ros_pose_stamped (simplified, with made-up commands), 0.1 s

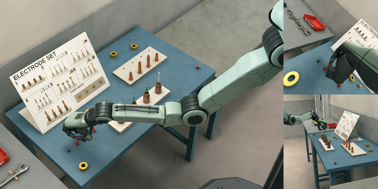R 762 283 62, 8 0 -100, 100 0 8, 1, tips 22 40 129, 25 68 131, 8 52 81, -14 49 73. Base. Camera 103 1056 1402, 28 -62 -74, -91 -41 0
pose: {position: {x: 0.7621, y: 0.2829, z: 0.0619}, orientation: {x: 0.706, y: 0.707, z: 0.030, w: 0.028}}
gripper: {position: 0.0011}
thumb: {thumb_x: 0.0223, thumb_y: 0.0397, thumb_z: 0.1289}
index: {index_x: 0.0249, index_y: 0.0675, index_z: 0.1315}
middle: {middle_x: 0.0082, middle_y: 0.0522, middle_z: 0.0810}
ring: {ring_x: -0.0138, ring_y: 0.0488, ring_z: 0.0727}
base: {forward: 0.0000, left: 0.0000, turn_left: 0.000}

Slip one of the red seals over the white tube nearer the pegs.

pose: {position: {x: 0.7431, y: 0.2523, z: 0.0838}, orientation: {x: 0.716, y: 0.697, z: 0.029, w: 0.029}}
gripper: {position: 0.0002}
thumb: {thumb_x: 0.0226, thumb_y: 0.0466, thumb_z: 0.1259}
index: {index_x: 0.0260, index_y: 0.0606, index_z: 0.1280}
middle: {middle_x: 0.0082, middle_y: 0.0522, middle_z: 0.0783}
ring: {ring_x: -0.0138, ring_y: 0.0495, ring_z: 0.0707}
base: {forward: 0.0001, left: 0.0000, turn_left: 0.000}
